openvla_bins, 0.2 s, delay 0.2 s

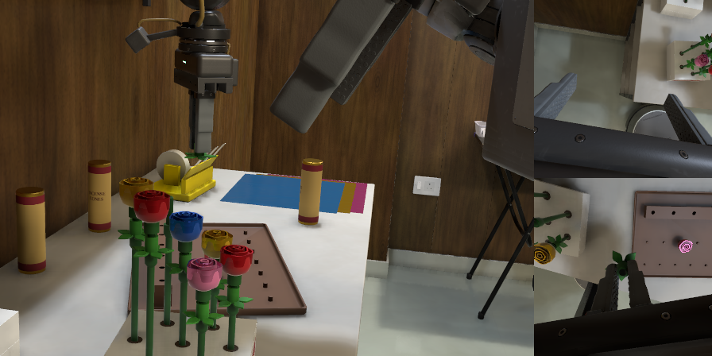R -90 -49 924, -5 97 24, -39 -25 89, 13. L 32 -49 384, -53 78 33, 26 -22 94, 110. Base. Camera 451, 6 -97 -24

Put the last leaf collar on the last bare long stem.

124 123 92 129 118 127 24 128 128 128 128 128 128 255 128 128 128
